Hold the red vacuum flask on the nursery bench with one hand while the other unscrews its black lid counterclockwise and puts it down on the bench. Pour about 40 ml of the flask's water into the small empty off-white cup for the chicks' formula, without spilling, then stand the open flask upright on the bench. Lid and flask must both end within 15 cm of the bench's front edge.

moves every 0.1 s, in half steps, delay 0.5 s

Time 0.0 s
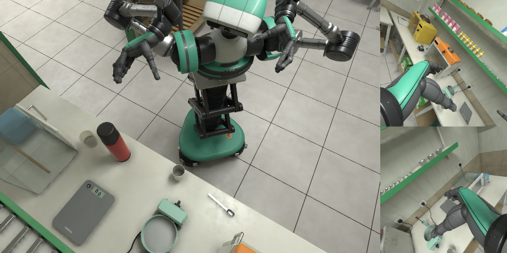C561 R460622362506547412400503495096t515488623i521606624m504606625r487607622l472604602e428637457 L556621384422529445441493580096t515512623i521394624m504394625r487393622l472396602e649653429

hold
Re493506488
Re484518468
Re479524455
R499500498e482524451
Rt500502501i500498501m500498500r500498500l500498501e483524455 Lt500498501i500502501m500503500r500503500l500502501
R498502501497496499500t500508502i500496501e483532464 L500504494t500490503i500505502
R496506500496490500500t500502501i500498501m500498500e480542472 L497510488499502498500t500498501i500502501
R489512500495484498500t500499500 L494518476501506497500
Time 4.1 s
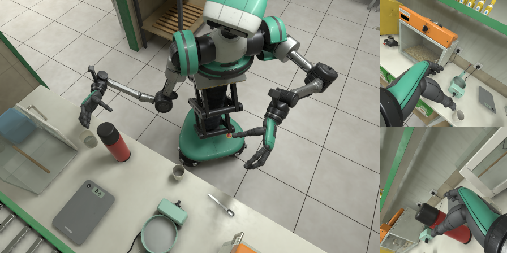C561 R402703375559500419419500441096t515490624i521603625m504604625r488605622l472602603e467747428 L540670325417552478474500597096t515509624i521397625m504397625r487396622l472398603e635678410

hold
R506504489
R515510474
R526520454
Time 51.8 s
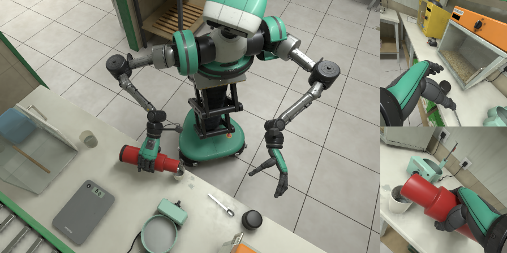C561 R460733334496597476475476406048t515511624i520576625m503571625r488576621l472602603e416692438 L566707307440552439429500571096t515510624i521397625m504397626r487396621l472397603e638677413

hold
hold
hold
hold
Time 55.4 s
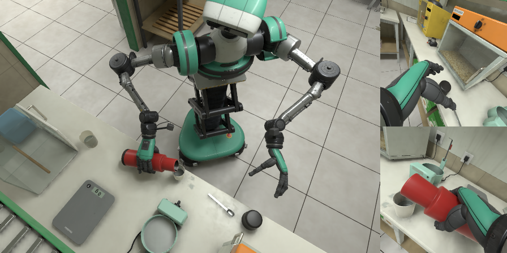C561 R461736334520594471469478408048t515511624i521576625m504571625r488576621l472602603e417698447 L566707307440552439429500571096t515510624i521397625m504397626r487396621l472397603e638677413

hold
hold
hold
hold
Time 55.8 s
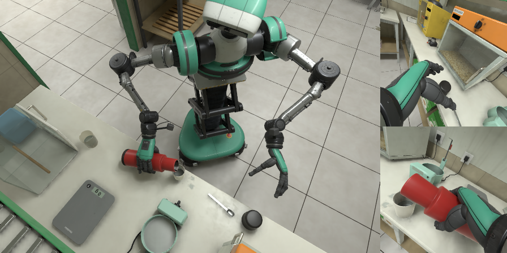C561 R461736334520594471469478408048t515511624i521576625m504571625r488576621l472602603e417698447 L566707307440552439429500571096t515510624i521397625m504397626r487396621l472397603e638677413

hold
hold
hold
hold
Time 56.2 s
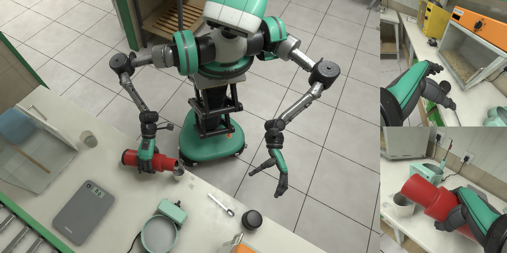C561 R461736334520594471469478408048t515511624i521576625m504571625r488576621l472602603e417698447 L566707307440552439429500571096t515510624i521397625m504397626r487396621l472397603e638677413

hold
hold
hold
hold
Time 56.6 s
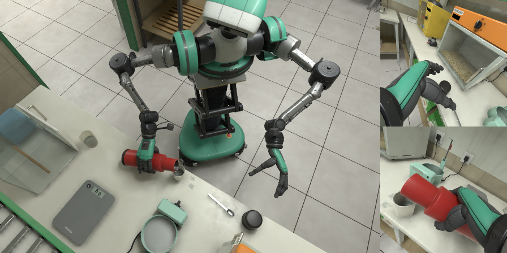C561 R461736334520594471469478408048t515511624i521576625m504571625r488576621l472602603e417698447 L566707307440552439429500571096t515510624i521397625m504397626r487396621l472397603e638677413

hold
hold
hold
Rt502531496m500494498r500495499
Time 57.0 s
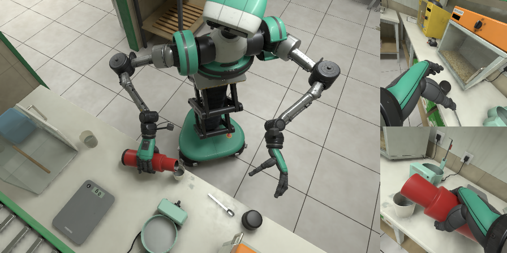C561 R461736334520594471469478408048t515511624i521576625m504571625r488576621l472602603e417698447 L566707307440552439429500571096t515510624i521397625m504397626r487396621l472397603e638677413

hold
hold
hold
hold
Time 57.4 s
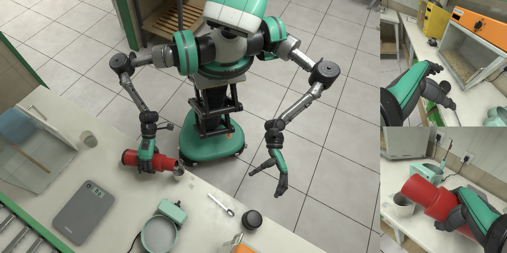C561 R461736334520594471469478408048t515511624i521576625m504571625r488576621l472602603e417698447 L566707307440552439429500571096t515510624i521397625m504397626r487396621l472397603e638677413

hold
hold
hold
hold
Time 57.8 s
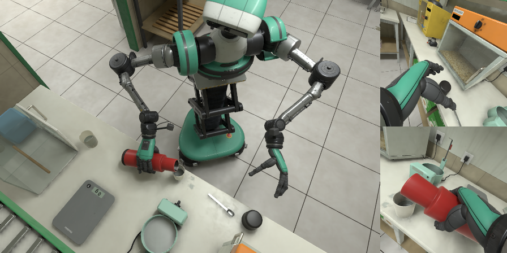C561 R461736334520594471469478408048t515511624i521576625m504570625r487576621l472602603e417698447 L566707307440552439429500571096t515510624i521397625m504397626r487396621l472397603e638677413

hold
hold
hold
hold
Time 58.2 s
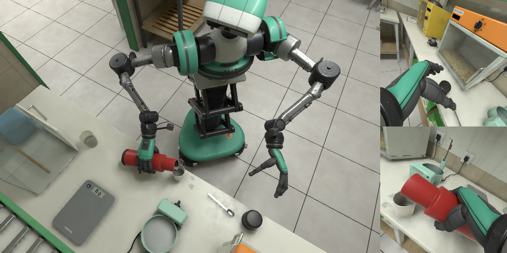C561 R461736334520594471469478408048t515511624i521576625m504570625r487576621l472602603e417698447 L566707307440552439429500571096t515510624i521397625m504397626r487396621l472397603e638677413

hold
hold
hold
hold
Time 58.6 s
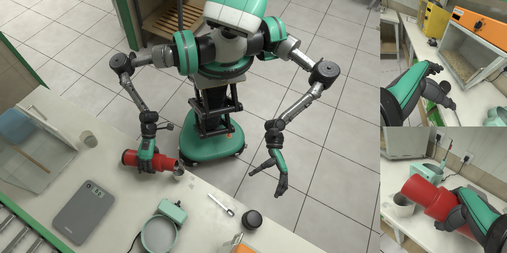C561 R461736334520594471469478408048t515511624i521576625m504570625r487576621l472602603e417698447 L566707307440552439429500571096t515510624i521397625m504397626r487396621l472397603e638677413

hold
hold
hold
hold
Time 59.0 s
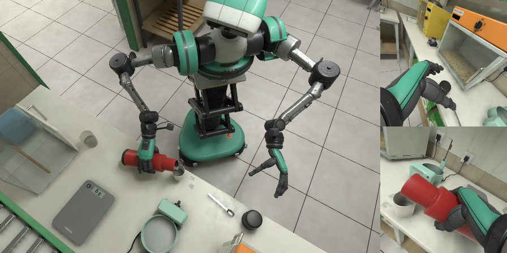C561 R461736334520594471469478408048t515511624i521576625m504570625r487576621l472602603e417698447 L566707307440552439429500571096t515510624i521397625m504397626r487396621l472397603e638677413

hold
hold
hold
hold
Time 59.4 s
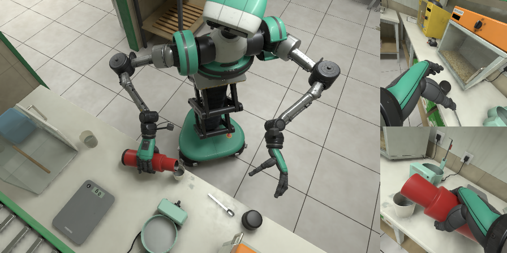C561 R461736334520594471469478408048t515511624i521576625m504570625r487576621l472602603e417698447 L566707307440552439429500571096t515510624i521397625m504397626r487396621l472397603e638677413

hold
hold
hold
hold
